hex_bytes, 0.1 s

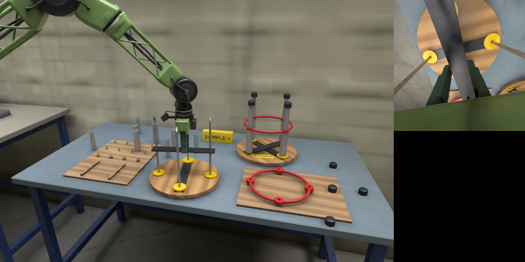R -55 462 951, 0 100 -1, 11 1 99, 35. Base. Camera 584, -1 37 93, 100 2 0

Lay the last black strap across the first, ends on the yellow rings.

80580490A800800800FFF800800800
